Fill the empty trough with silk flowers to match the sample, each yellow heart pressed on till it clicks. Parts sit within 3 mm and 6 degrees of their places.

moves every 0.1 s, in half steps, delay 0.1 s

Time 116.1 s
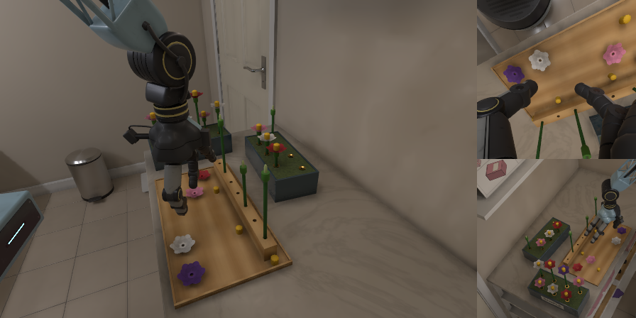C530 R469590357499600502511498599060t500457675i530625657m500541678r470624657e420434298

R478556467498494499500
R486540477498494499500
R494522486
R495508495
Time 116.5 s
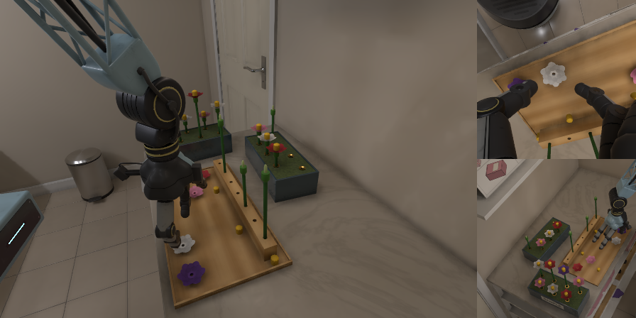C530 R465601351500600501507499600060t500457675i530625657m500541678r470624657e425436299

hold
hold
R500510500
R500522500
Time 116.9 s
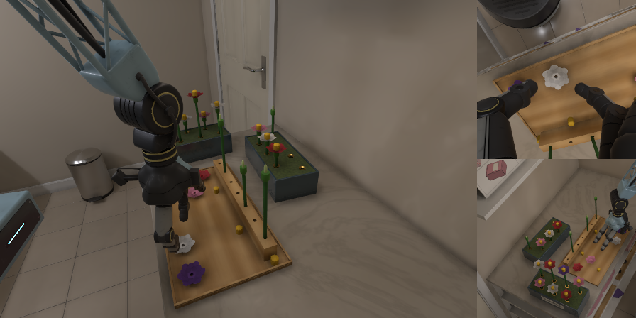C530 R465602350500600501507499600060t500457675i530625657m500541678r470624657e425436300

R500532500
R500536500
R500532500
R500524500t500501500m500499500
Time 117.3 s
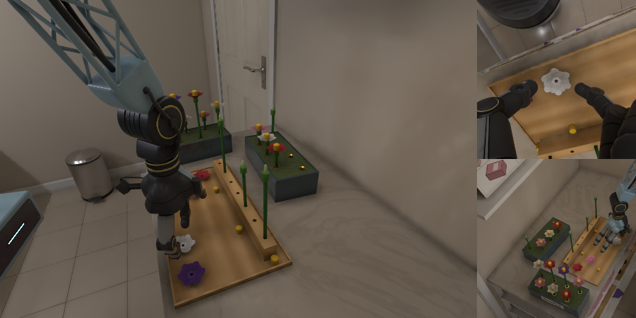C530 R465609350500600501507499600060t500457675i530625657m500541678r470624657e432440303

R500514500t500505500m500495500
R500506500t500508500m500492500
Rt500501500m500499500
Rt500504500i500497503m500495499r500497503
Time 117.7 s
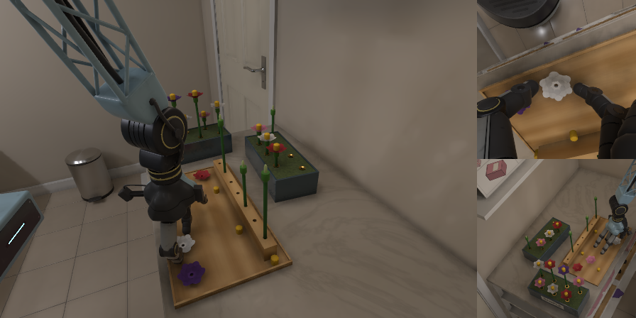C530 R465611350500600501507499600051t500461676i530625657m500535678r470624657e433441304

Rt500506499i500493506m500493498r500493506
Rt500506499i500493506r500493506
R500498500i500492506m500494499r500492506
R502482501i500492506r500492506
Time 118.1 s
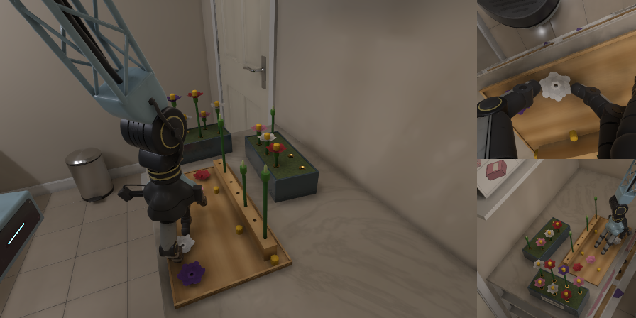C530 R465611350500600501507499600048t500463675i530618662m500534677r470618663e433440304

R503462503i500492506r500492506
R509442513500502500500t500505499i500492505r500492505
R518428526499504502500i500494504m500494499r500494504
R526418539501506502500i500495503r500496502
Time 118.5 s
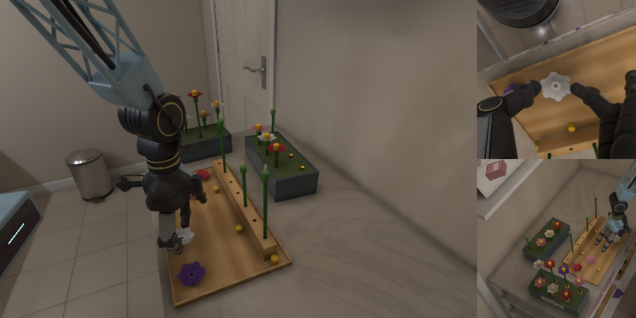C530 R466602352500600501508499600046t500463675i530608670m500533677r470608670e425436300

R532412547501506502500i500495503r500496502
R535408552501506504500
R535408552501506504500r500496502
R534410549501506504500
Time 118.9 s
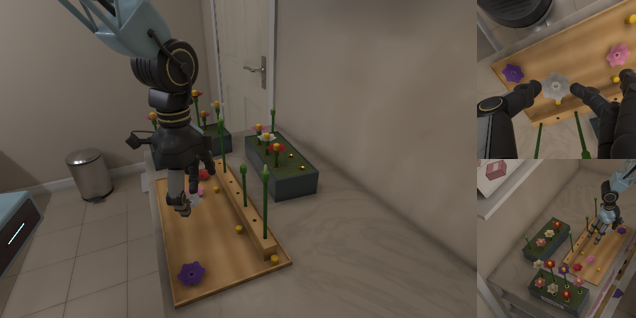C530 R473583362498600502512499599045t500464675i530603673m500532677r470604672e418433299

R533410553499506502500
R531412561499504502500
R528418568501504502500
R528430577501502502500
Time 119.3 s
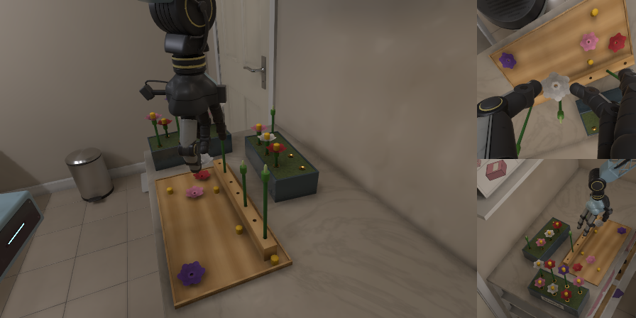C530 R480563375497600502516499599045t500464675i530603673m500532677r470601673e416432301

R532442584
R543462591500502500500e566532531
R553482592500506500500e578542541
R564502589500510500500
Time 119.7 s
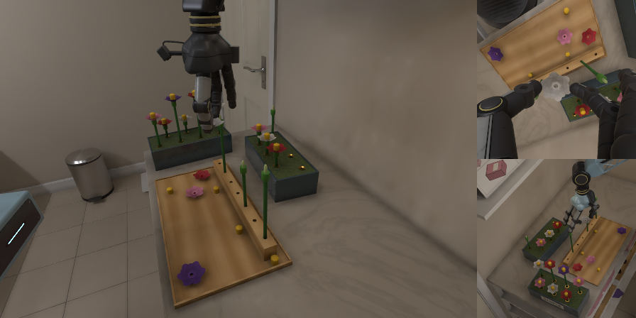C530 R488552393496600502518499598045t500464675i530603673m500532677r470601673e429439308

R567512588501512498500
R567518586501512496500
R570520584501512496500
R569522586501512496500
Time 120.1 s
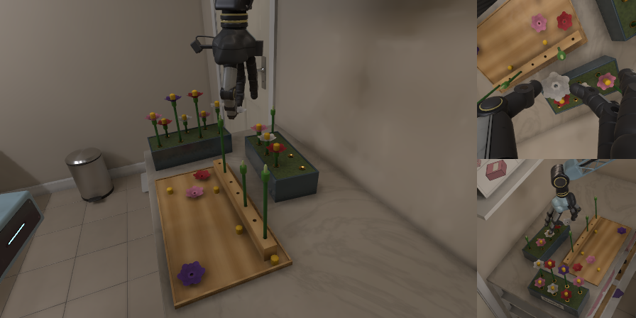C530 R502554411496600502526499597044t500464675i530603673m500532677r470601673e444451322

R567520586499512496500
R567518586499514496500
R569516586501514496500
R568516582501514496500
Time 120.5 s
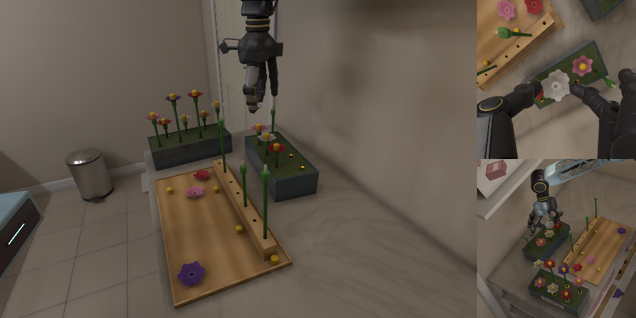C530 R517558430498600501536500593044t500464675i530603673m500532677r470601673e455467339

R567516579501512496500
R560514573501512496500
R553514563501510496500
R539512546501508496500
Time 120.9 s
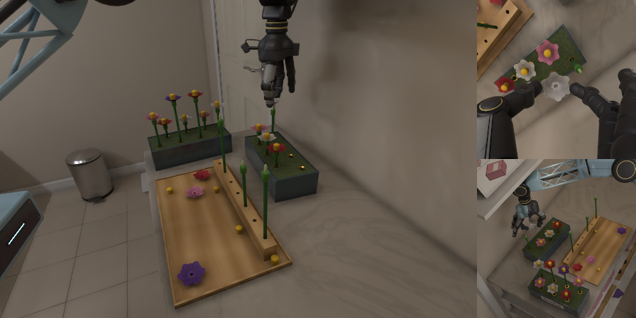C530 R531561446499600501544499590044t500464675i530603673m500532677r470601673e460487356

R526510532
R514506516501502498500
hold
hold
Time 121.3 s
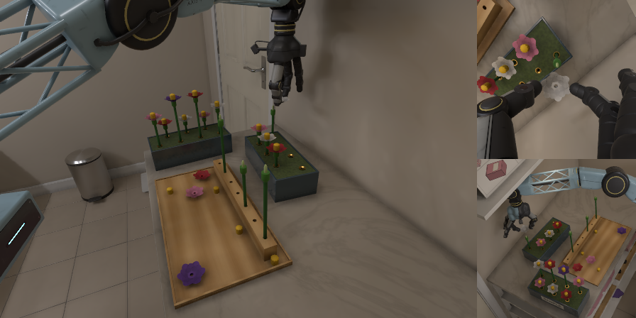C530 R535563452500600501547499588044t500464675i530603673m500532677r470601673e461495362

R500498500501500498500
R499500502
R483504510
R466508517
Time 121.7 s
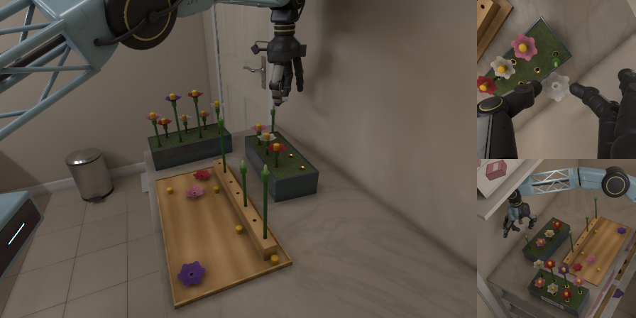C530 R535563452501600501547498588044t500464675i530603673m500532677r470601673e460493362

R464510517
R476510510
R491512502
R498510501
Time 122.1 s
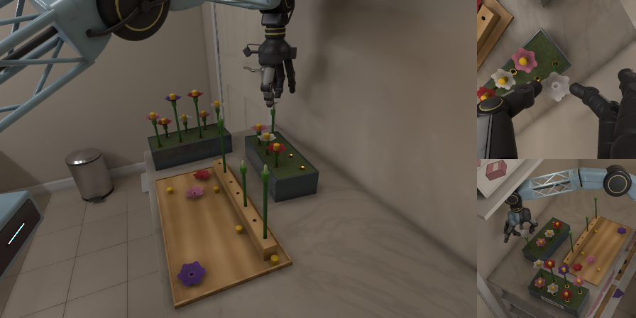C530 R529565455501600501547498588044t500464675i530603673m500532677r470601673e459491362

R500514500
R500516500i500499500r500499500
R501516498t500501500m500498500
R501514498t500501500i500501500m500499500r500501500
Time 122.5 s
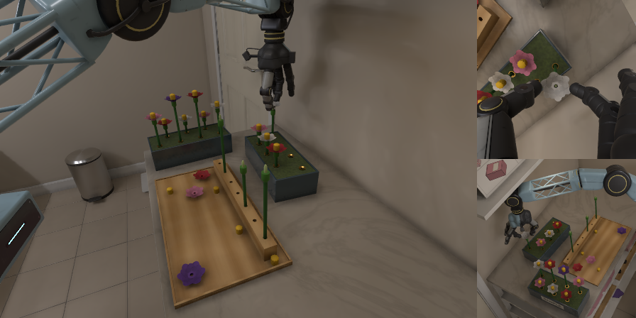C530 R529568456501600501547498588044t500464675i530602673m500532677r470600673e459491362

R500510500t500501500m500499500r500501500
R500504500t500501500m500499500
Ri500499500
Rt500501500
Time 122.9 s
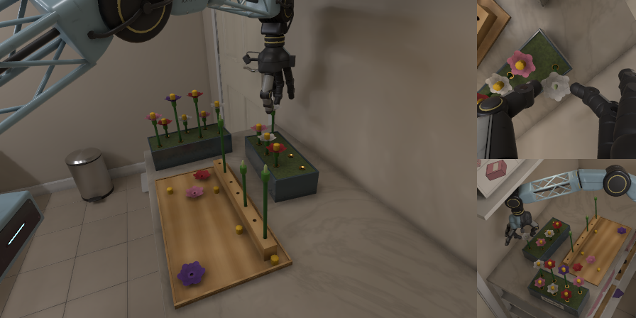C530 R529570456501600501547498588046t500464675i530602673m500533678r470601673e459491362

Rt500499500m500500499
Rt500495499m500504499
Rm500504499
Rt500496500
R500498500t500499501i500511493m500503501r500511493
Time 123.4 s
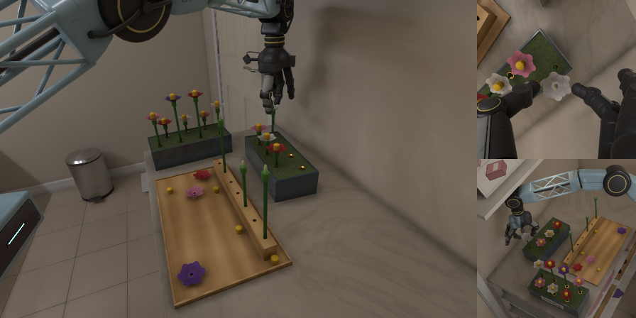C530 R529570456501600501547498588053t500460675i530602673m500536677r470601673e459491362

R500484500t500499501i500516490m500503501r500516490
R499468498i500516489r500516489
R492456491499498498500t500499500i500511491r500512491
R482456482497496495500t500501500i500507494m500499500r500509492e487458480
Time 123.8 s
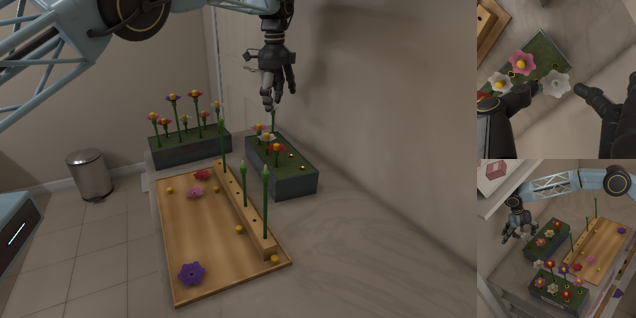C530 R529566455501600501547498588057t500459676i530619662m500539678r470617663e458489361

R469466470494494490500t500505500m500496500r500506495e479434463
R458478459494492486500t500508500m500492500
R450484448494490484500t500511500m500490500
R444484440492488483500t500505500m500497500e455410439
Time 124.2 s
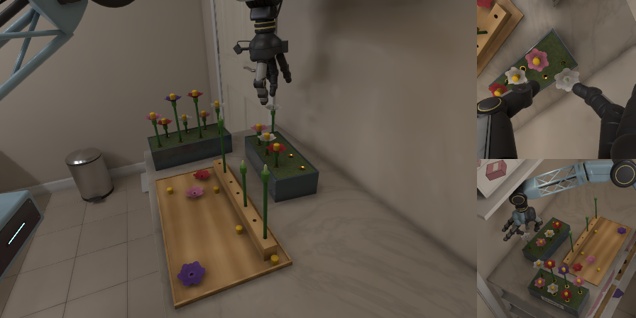C530 R522559448510600498542498591047t500463676i530624657m500534678r470625657e451472352

R439482437493486481500t500512497i500498501m500483496r500497503e447412439
R436482434491486479500t500501500i500500499m500499500r500499500e433412443
R432480431491486479500t500503500i500501499m500499501
R433480429493486479500t500506499i500501500m500492499r500500499
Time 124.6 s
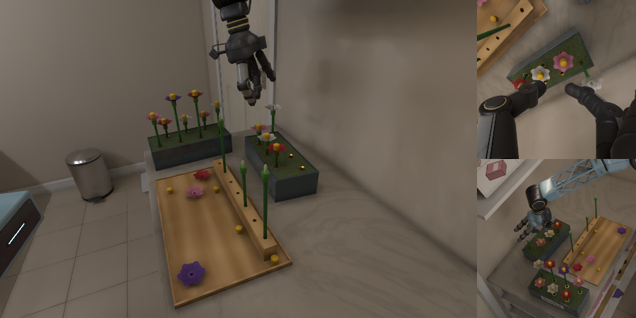C530 R508556434525597495532497595030t500471675i530623658m500525676r470622659e437452339

R434482425493486479500t500520493i500496504m500470488r500499500
R433482427493486479500t500500501i500499500m500501501r500505495
R436490434493486479500i500501498
R443496446495488482500
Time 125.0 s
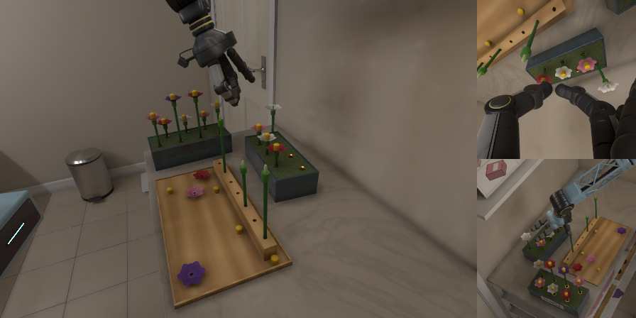C530 R495552419541591495521496598011t500479673i530620661m500514674r470617663e418438328

R456504465498492487500i500505496
R472510482498496493500
R488508492499498498500
Ri500504497
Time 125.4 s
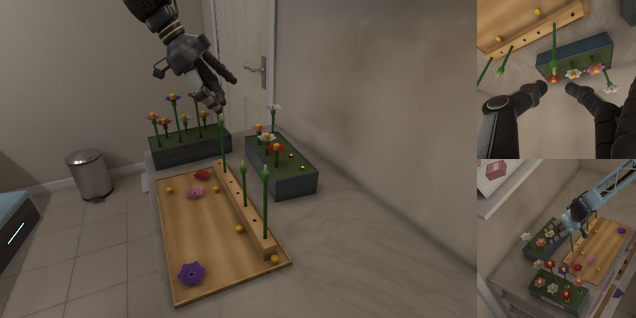C530 R486553412550587496514497599028t500473676i530622659m500525678r470619662e410434325

hold
hold
R499512498i500501499
R499526498
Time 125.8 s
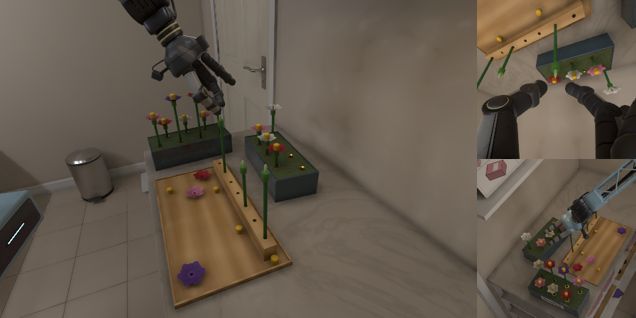C530 R486553412550587496514497599029t500473676i530625657m500525678r470619662e410434325

R498538499
R500542500
R500536500
R500528500t500502500m500499500
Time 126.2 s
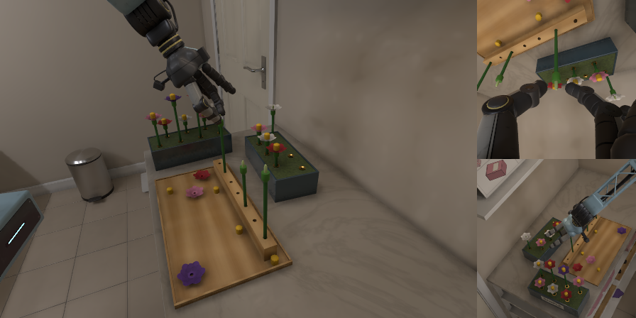C530 R486561412550587496514497599029t500473676i530625656m500525678r470619662e413436328

R500516500t500505500m500495500
R500506500t500508500m500492500
Rt500507500
Rt500504499i500498502m500494498r500505496
